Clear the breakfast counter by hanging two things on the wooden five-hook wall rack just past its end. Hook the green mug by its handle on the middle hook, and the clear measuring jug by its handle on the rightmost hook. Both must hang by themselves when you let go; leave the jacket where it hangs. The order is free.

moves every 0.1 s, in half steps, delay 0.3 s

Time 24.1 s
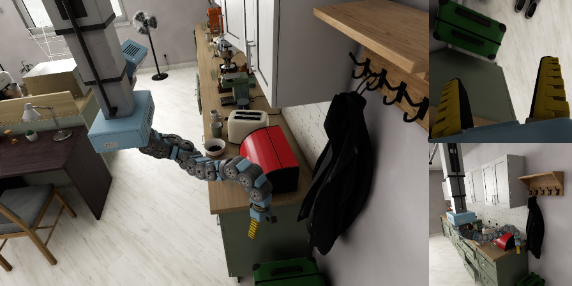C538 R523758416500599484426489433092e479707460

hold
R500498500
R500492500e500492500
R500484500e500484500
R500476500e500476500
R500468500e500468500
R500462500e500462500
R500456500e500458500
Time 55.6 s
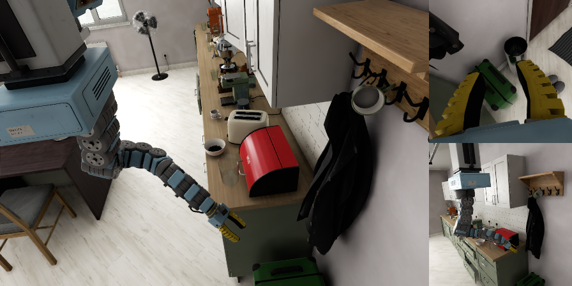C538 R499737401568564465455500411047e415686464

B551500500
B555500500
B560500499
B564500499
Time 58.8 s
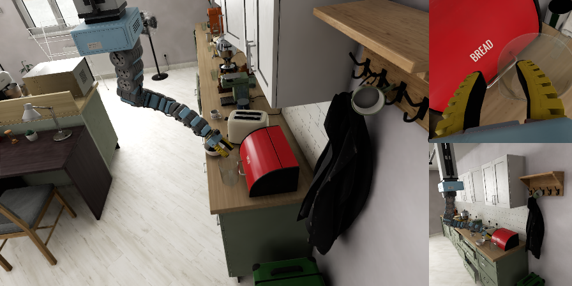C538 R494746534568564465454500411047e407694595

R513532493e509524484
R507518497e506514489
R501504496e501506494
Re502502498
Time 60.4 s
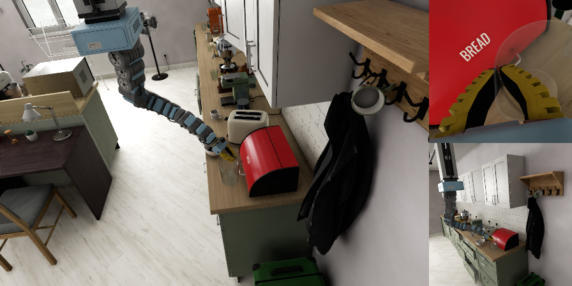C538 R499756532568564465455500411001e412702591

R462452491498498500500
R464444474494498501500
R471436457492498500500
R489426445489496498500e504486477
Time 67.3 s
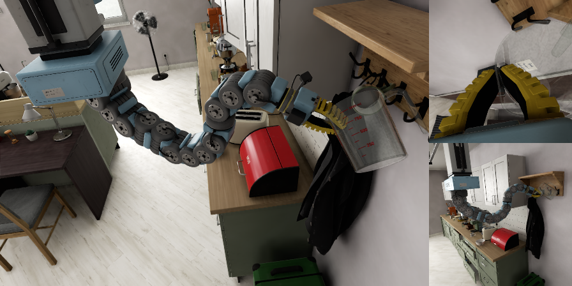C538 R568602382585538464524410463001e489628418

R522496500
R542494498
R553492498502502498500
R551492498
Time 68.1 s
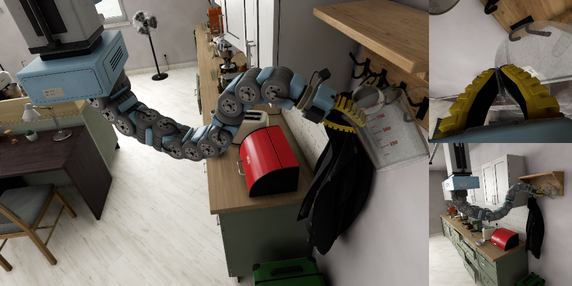C538 R580601381585539464524411461001e494623419

R509514482489494496500
R509514482489492496500
R507516482489492496500
R507514484489494498500
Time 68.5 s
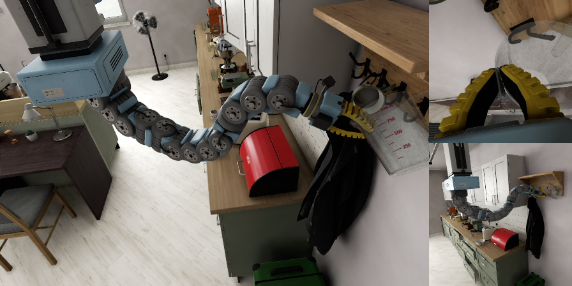C538 R583604378587534465524408469001e494626417

R508514488492494502500
R511516494494494503500
R510516500501496504500
R510514508507498505500
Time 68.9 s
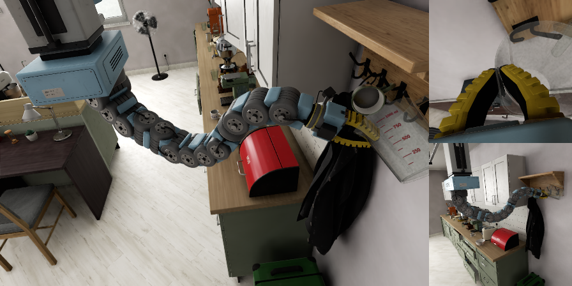C538 R585608374589531467524406477001e493630413

R509512515511502504500
R510514518515506501500
R510514520516508501500
R510514520516508499500
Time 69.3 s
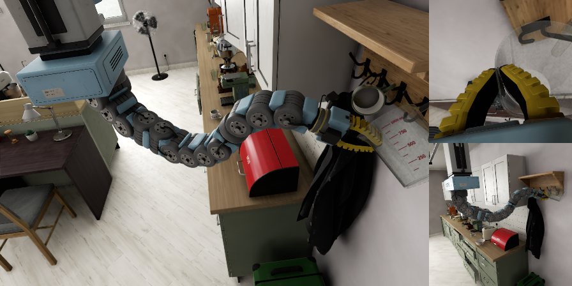C538 R587611375589535470528407475001e493630411

R510510518516508497500
R512510518516508497500
R511506516513506493500
R511504514511506492500
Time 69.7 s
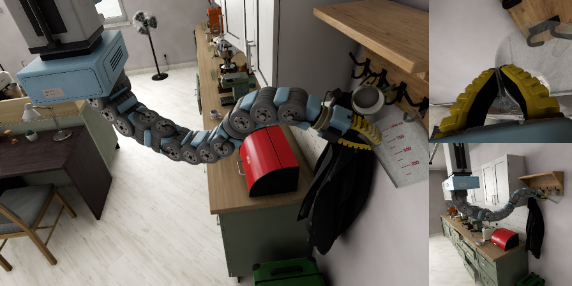C538 R589614380587538470526411462001e495629415

R511504514511508492500
R513502514513508491500
R513502514513506491500
R511500514510506490500
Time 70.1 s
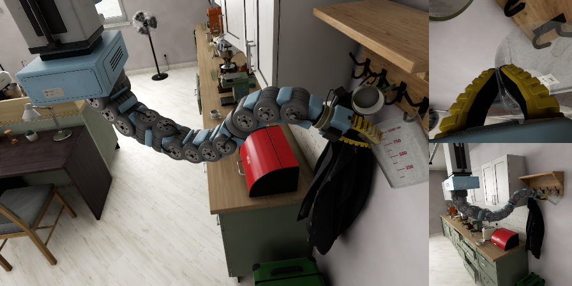C538 R592616383587538469520415451001e497631419

R511502514509506492500
R508504511509506494500
R505500507
hold
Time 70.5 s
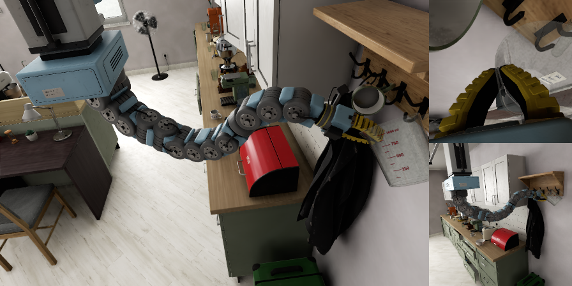C538 R595617386588535468511419443001e498632422

hold
hold
R500500500500500500540
hold
hold
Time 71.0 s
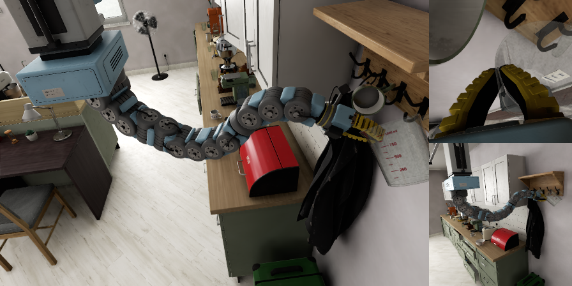C538 R596617387588534467508421440001e499633424

hold
hold
hold
R491496504
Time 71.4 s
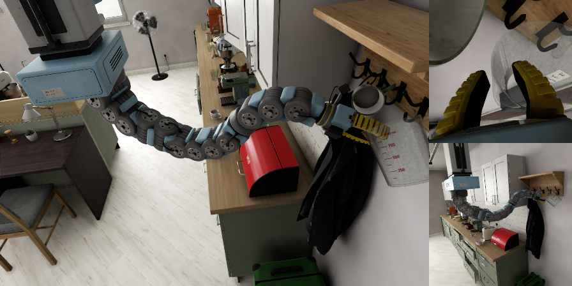C538 R596617387588534467508421439046e499633424

R478486512
R467480519
R463478519
R455480521
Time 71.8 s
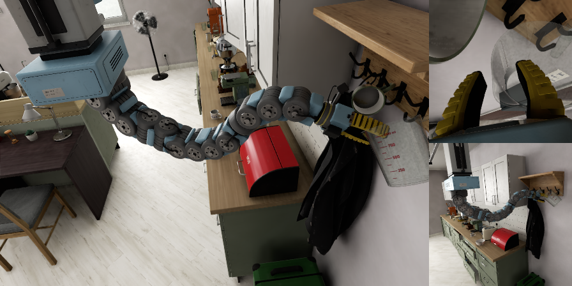C538 R594616388588534467508421440047e499633424

R443484521
R431492522e466522503
R419506524e460534504
R419526526
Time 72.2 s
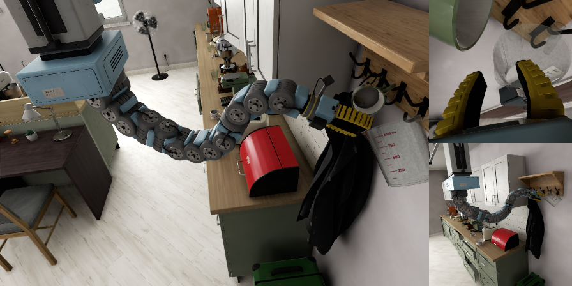C538 R585611393588534467508421440047e496634427

R430542526
R445542523
R459536518
R474524511
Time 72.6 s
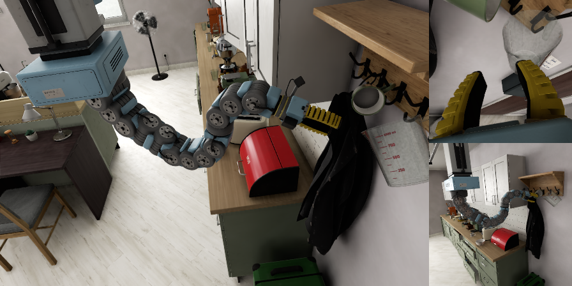C538 R567614398588534467508421440047e487642428

R489512506
hold
hold
hold
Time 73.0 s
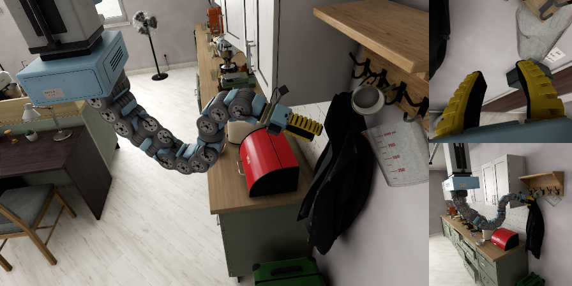C538 R559621401588534467508421440047e481651432

hold
hold
hold
hold
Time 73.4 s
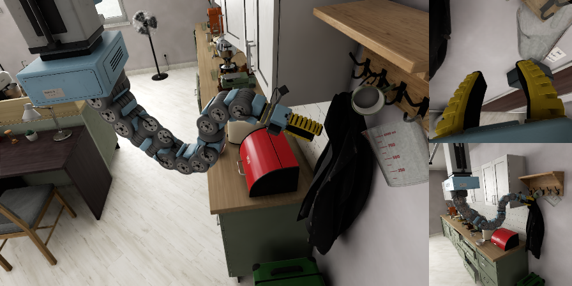C538 R559621401588534467508421440047e481651432

hold
hold
hold
hold
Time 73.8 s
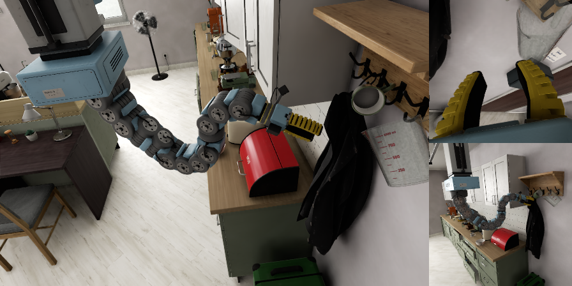C538 R559621401588534467508421440047e481651432

done
